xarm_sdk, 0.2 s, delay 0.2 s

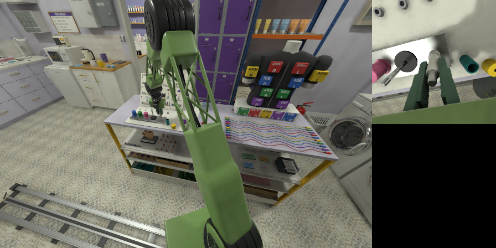R 847 150 926, 12 -7 -99, -47 -88 0, 17. Base. Head -16 40. Camera 22 172 1495, 74 -21 -64, -27 -96 0
arm.set_servo_cartesian([847.0, 150.2, 926.0, 180.0, -8.1, -28.0])
arm.set_gripper_position(138)
base.move(0.0, 0.0, 0.0)
head.move(-15.6, 39.9)

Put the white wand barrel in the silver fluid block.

arm.set_servo_cartesian([847.1, 150.3, 922.5, 180.0, -8.1, -28.0])
arm.set_gripper_position(261)
base.move(0.2, 0.1, 0.0)
head.move(-15.7, 39.9)
